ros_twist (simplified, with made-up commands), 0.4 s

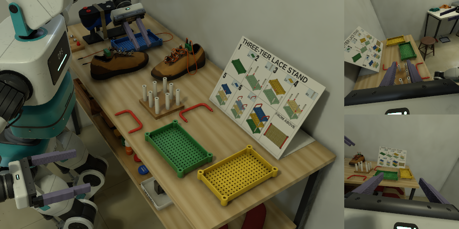R 282 -387 224, 86 48 -16, 49 -87 1, 128. L 392 219 268, 46 -69 -56, -84 -53 -4, 38. Camera 577 -1042 979, -5 77 -64, 100 5 -1

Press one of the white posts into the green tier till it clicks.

right_twist: {linear: {x: 0.000, y: 0.000, z: 0.000}, angular: {x: 0.00, y: 0.00, z: 0.00}}
right_gripper: {position: 0.128}
left_twist: {linear: {x: 0.046, y: 0.065, z: -0.215}, angular: {x: 0.02, y: 0.10, z: 0.09}}
left_gripper: {position: 0.038}
